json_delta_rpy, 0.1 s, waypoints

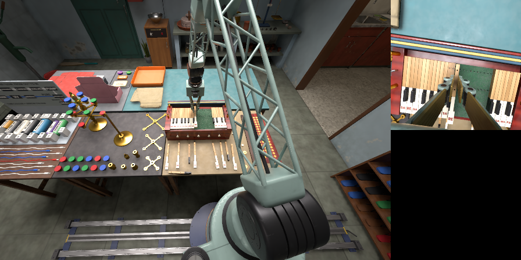R 811 -33 183, 0 0 -100, -25 -97 0, 11. Base. Camera 50 189 1000, 56 -17 -81, -28 -96 0

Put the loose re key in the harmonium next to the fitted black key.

{"arm": {"position": {"x": 0.1, "y": 0.9, "z": -7.6}, "rotation": {"roll": 0.0, "pitch": -0.1, "yaw": 0.0}, "grip": 0.00}, "base": {"forward": 0.0, "left": 0.1, "turn_left": 0.0}}
